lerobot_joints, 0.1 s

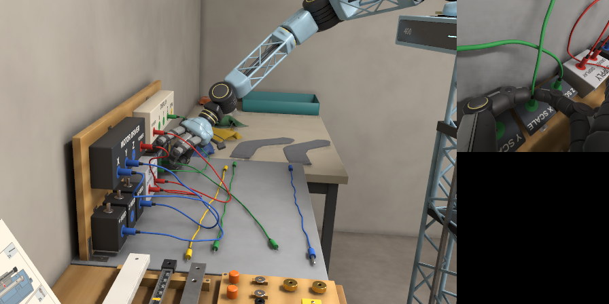R joints 69 98 52 85 -34 10 -102, 786 -255 42, 62 39 -68, 20 76 62, 3, tips 0 -15 159, 30 124 157, 0 11 161, -30 124 157. Torso joints 839. Base. Camera 880 1143 529, -18 -94 -30, -98 18 4
{"j1.pos": 69.3, "j2.pos": 98.0, "j3.pos": 51.6, "j4.pos": 84.6, "j5.pos": -33.8, "j6.pos": 10.2, "j7.pos": -102.1, "grip.pos": 2, "thumb_x.pos": 0.0, "thumb_y.pos": -15.2, "thumb_z.pos": 158.6, "index_x.pos": 30.3, "index_y.pos": 124.4, "index_z.pos": 156.8, "middle_x.pos": 0.0, "middle_y.pos": 11.1, "middle_z.pos": 161.0, "ring_x.pos": -30.3, "ring_y.pos": 124.2, "ring_z.pos": 157.1, "t1.pos": 838.8, "forward.pos": 0.0, "left.pos": 0.0, "turn_left.pos": 0.0}

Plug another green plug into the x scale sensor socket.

{"j1.pos": 69.0, "j2.pos": 98.1, "j3.pos": 51.7, "j4.pos": 84.2, "j5.pos": -33.8, "j6.pos": 10.4, "j7.pos": -102.1, "grip.pos": 0, "thumb_x.pos": 0.0, "thumb_y.pos": -2.2, "thumb_z.pos": 149.6, "index_x.pos": 30.3, "index_y.pos": 119.4, "index_z.pos": 160.8, "middle_x.pos": 0.0, "middle_y.pos": -10.9, "middle_z.pos": 146.0, "ring_x.pos": -30.3, "ring_y.pos": 118.2, "ring_z.pos": 162.1, "t1.pos": 838.8, "forward.pos": 0.1, "left.pos": 0.0, "turn_left.pos": 0.0}
